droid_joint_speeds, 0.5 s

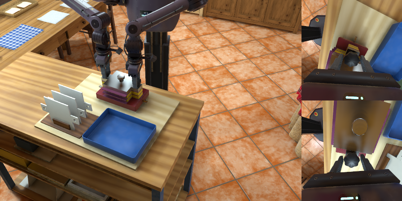R joints 122 51 -128 125 -69 9 -107, 390 -217 150, 0 0 -100, 100 -7 0, 54. L joints 113 0 -118 90 -62 23 86, 454 -49 151, 0 0 -100, 100 -7 0, 54. Torso joints 784. Base. Camera 1584 166 1052, -74 -10 -67, -11 99 -2

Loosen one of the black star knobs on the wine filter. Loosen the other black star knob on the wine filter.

[-0.11, 0.05, 0.15, -0.01, -0.10, -0.03, 2.06, 0.51, 0.28, -0.14, -0.32, 0.08, 0.45, 0.23, -1.84, 0.51, -0.003, 0.000, 0.000, 0.000]
